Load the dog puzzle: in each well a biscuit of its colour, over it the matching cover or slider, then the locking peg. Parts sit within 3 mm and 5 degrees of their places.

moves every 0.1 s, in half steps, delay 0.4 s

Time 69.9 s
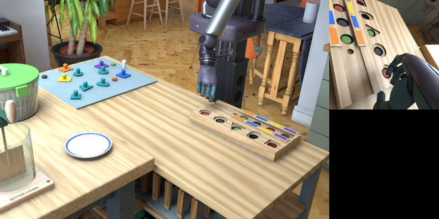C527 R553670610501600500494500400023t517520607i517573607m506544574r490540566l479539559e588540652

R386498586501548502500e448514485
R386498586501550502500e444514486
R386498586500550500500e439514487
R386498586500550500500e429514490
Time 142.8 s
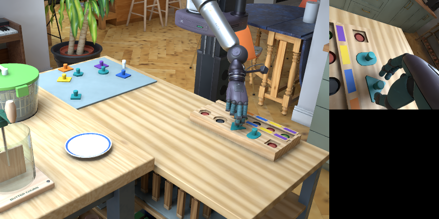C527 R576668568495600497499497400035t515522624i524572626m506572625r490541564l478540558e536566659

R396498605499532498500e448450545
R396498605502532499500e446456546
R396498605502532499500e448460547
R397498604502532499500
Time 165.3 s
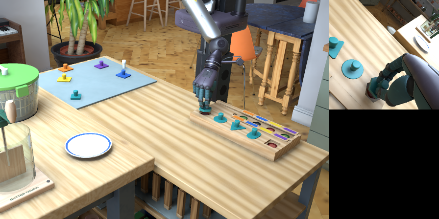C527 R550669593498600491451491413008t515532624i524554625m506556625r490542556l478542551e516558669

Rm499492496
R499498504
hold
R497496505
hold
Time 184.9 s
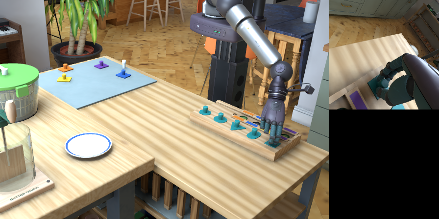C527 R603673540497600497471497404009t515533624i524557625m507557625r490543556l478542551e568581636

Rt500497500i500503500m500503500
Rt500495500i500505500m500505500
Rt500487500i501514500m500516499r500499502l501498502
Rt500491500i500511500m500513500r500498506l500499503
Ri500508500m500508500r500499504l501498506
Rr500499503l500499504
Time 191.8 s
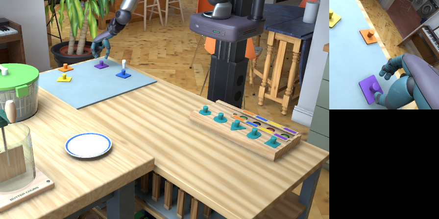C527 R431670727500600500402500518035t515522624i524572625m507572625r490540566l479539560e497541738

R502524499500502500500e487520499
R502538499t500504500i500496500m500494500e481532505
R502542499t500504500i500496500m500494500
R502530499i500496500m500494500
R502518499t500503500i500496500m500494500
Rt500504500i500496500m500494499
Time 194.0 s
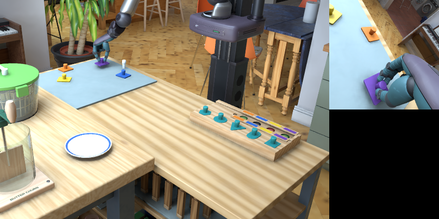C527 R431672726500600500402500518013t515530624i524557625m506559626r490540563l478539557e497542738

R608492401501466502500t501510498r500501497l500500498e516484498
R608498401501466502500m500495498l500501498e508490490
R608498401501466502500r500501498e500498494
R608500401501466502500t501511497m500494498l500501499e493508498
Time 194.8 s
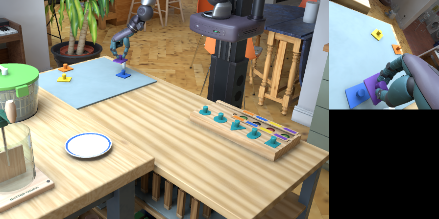C527 R459660700497600502401498488012t515530624i523556625m506558625r490541557l478541552e506528735

R611500404499466502500e485514436
R609500405499466502500e485516427
R611500404499466502500e486518419
R609498405499466504500e491522413
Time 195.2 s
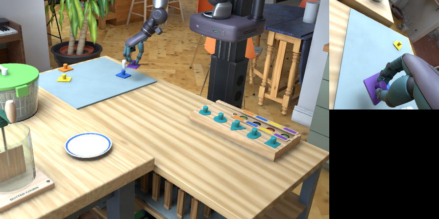C527 R476660683496600502405496469012t515530624i523556625m507558626r490543556l478542551e505530732

R611498406501468504500
R611498406499468502500
R614500407499466502500
R612500410499466502500
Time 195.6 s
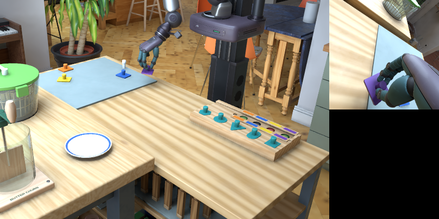C527 R493660667494600501413495451012t515530624i523556625m506558625r490543556l478542551e502532720

R612500410499466502500
R612498410499466502500
R614498409499466502500e544514395
R615498411499466502500e554510394
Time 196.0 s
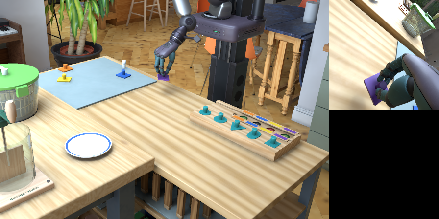C527 R511660651492600499423493436012t515530624i523556625m506558625r490543556l478542551e502536705

R615498413499468502500e560510399
R615498413499468502500
R616498415499466502500
R616498415499466502500
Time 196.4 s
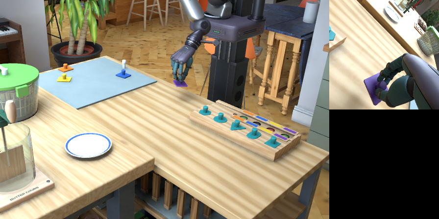C527 R529660636491600497437492423012t515530624i523556625m506558625r490543556l478542551e505540689

R616500415496466501500
R614504416496468501500
R606516424496470501500
R593526431498472501500
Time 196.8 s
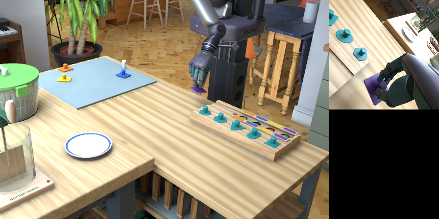C527 R548660621490599495453491412012t515530624i523556625m506558625r490543556l478542551e514542673

R566538453498480501500
R538544473498488501500
R516534491
R504520499
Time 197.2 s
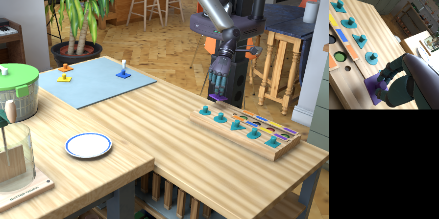C527 R567661607490599492470489405012t515530624i523556625m506558625r490543556l478542551e523547662

hold
hold
R501498502500500500500
hold
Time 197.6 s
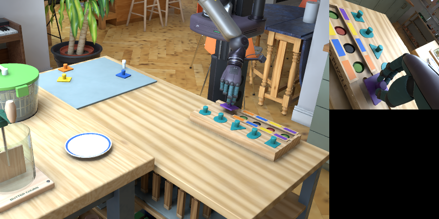C527 R575667600490599491478488403012t515530624i523556625m506558625r490543556l478542551e527554655

hold
R500498506502494501500
R499498511502490501500t499511497
R499500511
R500502506501494502500
R499506504
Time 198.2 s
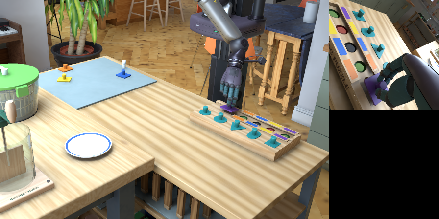C527 R575668600490599490479488403012t515530624i523556625m506558625r490543556l478542551e528555654

R501508502
R503508505
R506506507
R504506507503500497500
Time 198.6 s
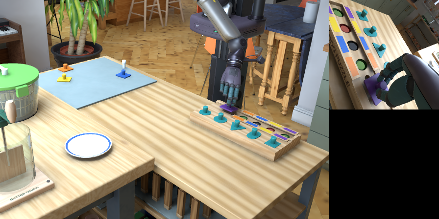C527 R575669601490599491483489402012t514530624i523556625m506558625r490543556l478542551e527555655

R502506506507500494500
R496506501511500489500t500509498i500496499m500495498
R495508497514500484500t500507498i500497499
R498506492512500484500t500507498
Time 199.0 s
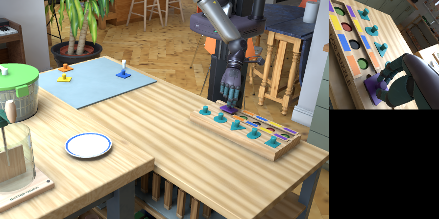C527 R576670601489599491483489402012t514530624i523556625m506558625r490543556l478542551e527556654

R503504487509500487500
R512500484l501500501
R518498481503500497500
R515498488
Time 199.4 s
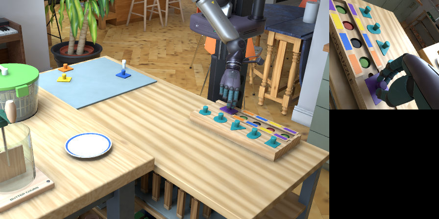C527 R575671602494600496483495402012t514531624i524556625m506559625r490543556l478542551e526556655

hold
hold
hold
hold
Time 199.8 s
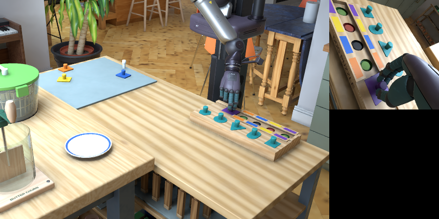C527 R577672599499600501483500401012t514530624i524556625m506558625r490543556l478542551e526556655

hold
R499498504
R497498505
hold
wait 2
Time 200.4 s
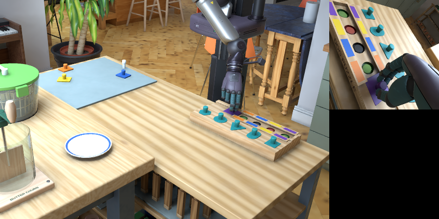C527 R578672598499600501483501401012t514530624i524556625m506558625r490543556l478542551e527556654

hold
R507500494
R517500485
R532498471
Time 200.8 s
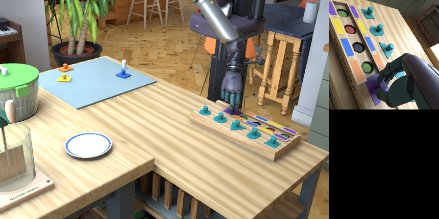C527 R578672598499600501483501401012t514530624i524556625m506558625r490543556l478542551e526556655

R541498460
R551498451
R556498446
R559498443
R561498440
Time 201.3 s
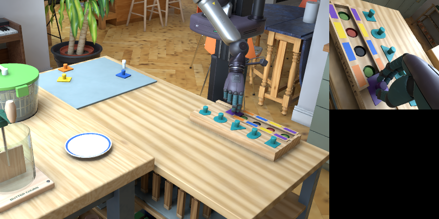C527 R580672595499600501483501401012t514530624i524556625m506558625r490543556l478542551e528556653

R561498440
R561498440
R561498440
R561498440
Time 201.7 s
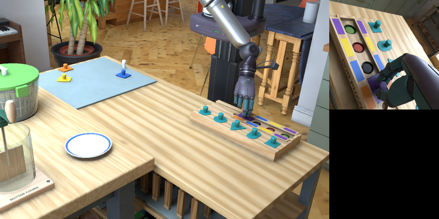C527 R589672586499600501483501401012t514530624i524556625m506558625r490543556l478542551e536559648

R561498440t501508498
R561500440
R561498440e556544479
R559498443
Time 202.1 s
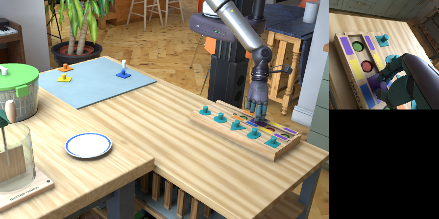C527 R599672576499600501483501402012t514530624i524556625m506558625r490543556l478542551e545563643

R556498448
R550498454
R540498462
R530498473
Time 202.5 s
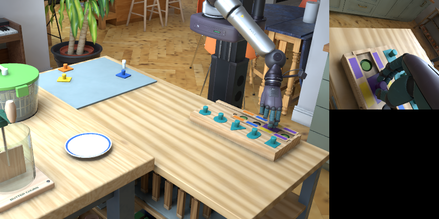C527 R609672565499600501483501401012t515530624i524556625m506558625r490543556l478542551e554568640

R517498485
hold
R502498499
hold
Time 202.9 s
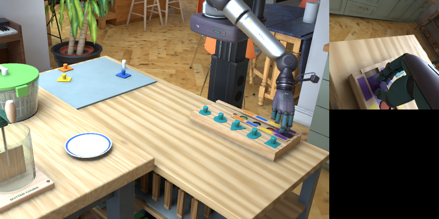C527 R617672558499600501483501401012t515530624i524556625m506558625r490543556l478542551e563574638

hold
hold
Rt500504499i500499500m500498499
Rt500499500i500499500m500499500
Rt500498500i500502500m500502500
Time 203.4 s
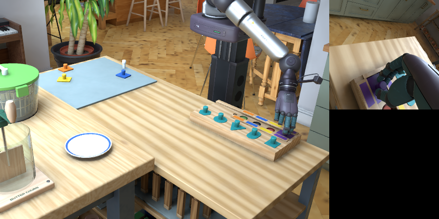C527 R619672556499600501483501401012t515530624i524556625m506558625r490543556l478542551e565576637

Rt500496500i500504500m500504500
Rt500490500i500514500m500514500r500499502l500499501
Ri500515500m500513500r500500504l500498504
Rt500496500i500511500m500509500r500499504l500499503
Rt500501500r500497504l501499506
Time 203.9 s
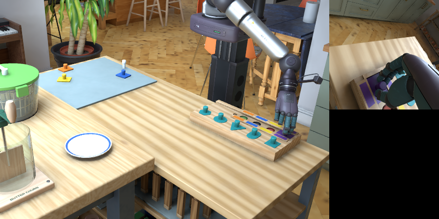C527 R619672556499600501483501401015t515528624i524557625m506559625r490543556l478542551e565576637

Rr500497504
Rr500499504
R499486502r500500504l500500502
R499462504r500500502
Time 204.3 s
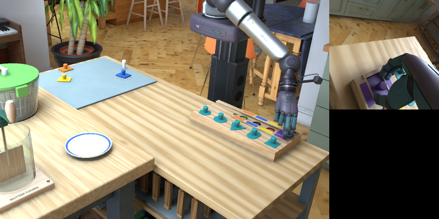C527 R619672556499600501483501401037t515520624i524571625m506572625r490542560l478540554e565576637

R477448514500506500500r500500502e475466507
R443448534500514500500e450446515
R407462554500522500500e429442521
R381478567500528500500e420440528
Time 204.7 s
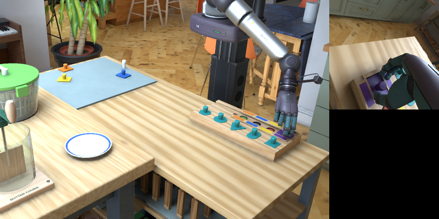C527 R619671556499600501483501401035t515522624i524572625m506572625r490540565l479540559e565576637

R373490573500530500500e418444532
R367496575500530500500e420452534
R369498576500530500500e423454537
R367498577501530502500e426458541
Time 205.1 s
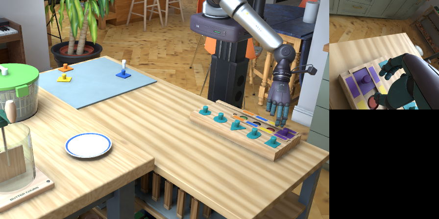C527 R609664561500600501475501403035t515522624i524572625m506572625r490540566l479540559e559568639

R367498577501532502500
R367498575501532502500
R367498575502532499500
R367498575502532499500e435470551
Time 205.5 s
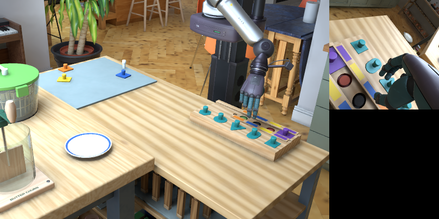C527 R588663573500600500459500409035t515522624i524572625m506572625r490540566l479540559e545559645

R369498575500532500500e434472555
R369500576500530500500
R369500575500530500500
R367500577500530500500
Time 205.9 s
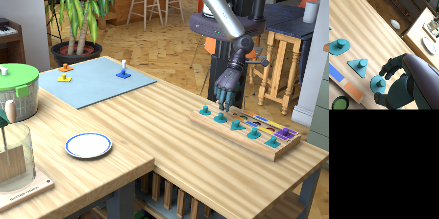C527 R566663584500600501443500418035t515522624i524572625m506572625r490540566l479540559e534552652

R367498575500532500500
R367498577501532502500e449480563
R369498575500532500500
R369498575500530500500
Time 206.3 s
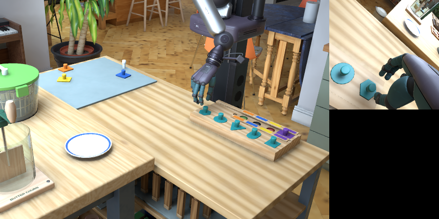C527 R545663596500600501430501429035t515522624i524572625m506572625r490540566l479540559e523547662

R367498575500532500500
R367498575500532500500
R367498575500532500500
R367500575500530500500
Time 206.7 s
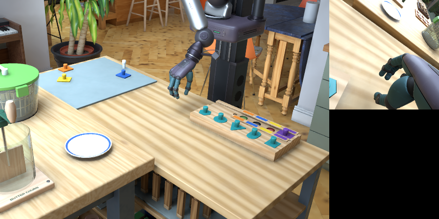C527 R523663608500600500418500442035t515522624i524572625m506572625r490540566l479540559e515543672

R367498575501530502500e467494561
R369498576501530502500
R369498576501532502500
R369498575500532500500
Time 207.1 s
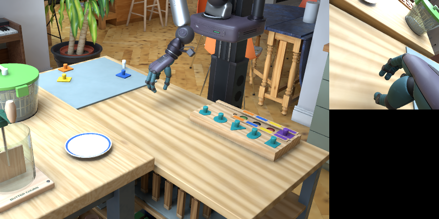C527 R502663620501600500409501458035t515522624i524572625m506572625r490540566l479540559e509541683

R369498575500532500500
R367498575500530500500
R369498575500532500500e475516544
R367498575500532500500e472522543
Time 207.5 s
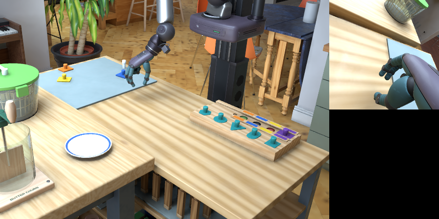C527 R480663632500600501404500474035t515522624i524572625m506572625r490540566l479540559e504540692

R369498575501532502500e472526541
R369500575501530502500
R369498575501530502500
R371498574500530500500
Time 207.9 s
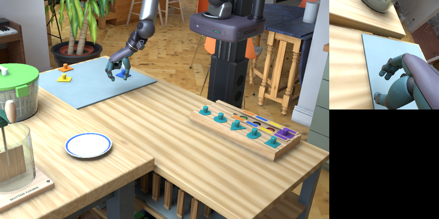C527 R458663644501600501400501491035t515522624i524572625m506572625r490540566l479540559e500541699

R369498575498532501500e469548531
R369498575500532500500e467556532
R369498575501532502500e466566528
R369498575501532502500e468572521
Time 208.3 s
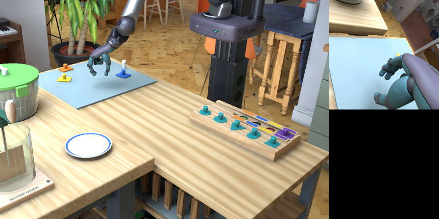C527 R437663655501600501400501509035t515522624i524572625m506572625r490540566l479540559e495545706

R374506571501530502500e470584512
R381514567499528502500e471594506
R405528556501522502500
R434538540501516502500
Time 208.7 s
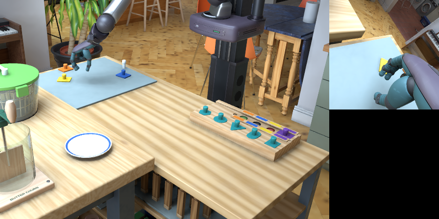C527 R415663667501600501404501526035t515522624i524572625m506572625r490540566l479540559e490553711

R464538522
hold
hold
hold
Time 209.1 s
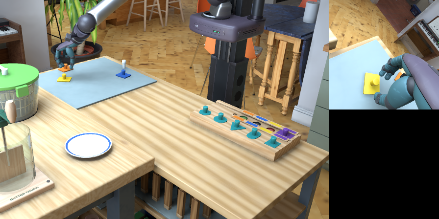C527 R396666678501600500409501541035t515522624i524572625m506572625r490540566l479540559e486567713

hold
hold
hold
R504498499
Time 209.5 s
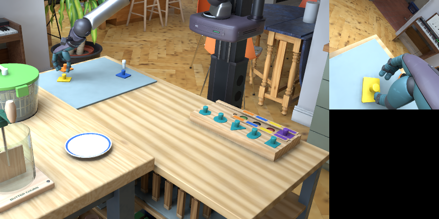C527 R393670679501600501410500543035t515522624i524572625m506572625r490540566l479540559e484575711

hold
R504498499
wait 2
R504516501498502501500t500505500i500496500m500495500
R506532500
R506540500t500505500i500496500m500495500
R504534499t500504500i500496500m500495500
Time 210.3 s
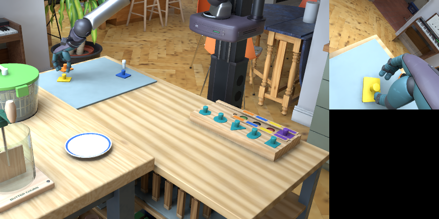C527 R393671679500600501410500543035t515522624i524572625m506572625r490540566l479540559e484575711

R504522501t500504500i500496500m500495500
Rt500504500i500496500m500495500
Rt500504500i500496500m500495500
Rt500504500i500496500m500495500
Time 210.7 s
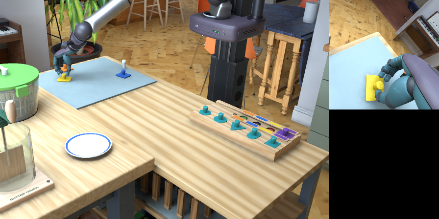C527 R393675679500600500410500544025t515527624i524568625m506567625r490540566l479540559e484577711

Rt500504500i500496500m500494500
Rt500499500i500496500m500500499
R502498499i499495500
Ri499495500
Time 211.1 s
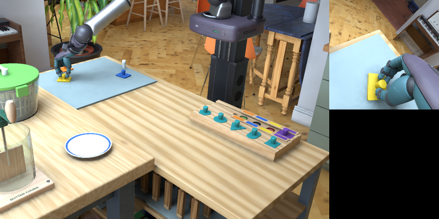C527 R394678679500600500410500544016t515531625i524563625m506561626r490540566l479540559e484579710

Rt500507498i499499499m500496499
Rt501511497m500494499r500500497l500500498
R502486501t501510498m500495499
R504462501i500498499l501500497
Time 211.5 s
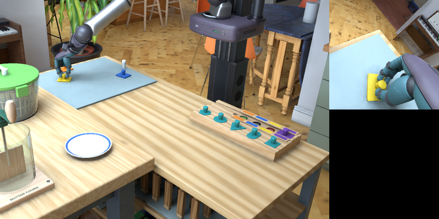C527 R394677679500600500410500544015t515530625i524559626m506561625r490540566l479540559e484579710

R515434496500496500500t500509498i500496499m500495498r500500497
R534410487500488500500i499496499m500494498l501501498e513410525
R564408475500478500500t500509498r500500497l500500498e520390530
R593424461502466499500r500500497l500500498e530382527
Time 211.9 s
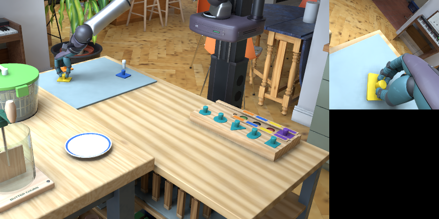C527 R394677679500600500410500544013t516532624i524560625m506560626r490540563l478540558e484579710

R619452449502456499500t500510497l500500498e535390515
R634476445504452501500t500511497m500494497r500501497l500501498e536404505
R640492444502450501500t500512497i500495499m500493497l500501498
R642498441502450499500t500512496l500501498
